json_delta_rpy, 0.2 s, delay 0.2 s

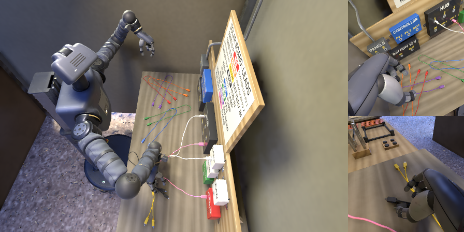R 384 -442 52, 42 -50 -75, -77 -63 -1, 24, tips 15 20 124, 15 74 125, 6 43 74, -10 40 66, -22 39 59. L 387 285 363, -7 -25 -97, -96 27 0, 24, tips 15 -20 125, 16 -74 126, 6 -44 74, -10 -41 66, -21 -39 60. Base. Camera 371 -689 1116, 12 55 -83, 99 -15 5

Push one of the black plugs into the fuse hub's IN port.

{"right": {"position": {"x": 10.5, "y": -15.9, "z": -13.7}, "rotation": {"roll": 0.0, "pitch": 0.7, "yaw": 2.4}, "grip": 0.16, "thumb": {"thumb_x": -0.8, "thumb_y": 1.1, "thumb_z": 0.0}, "index": {"index_x": -1.0, "index_y": -1.1, "index_z": 0.0}}}
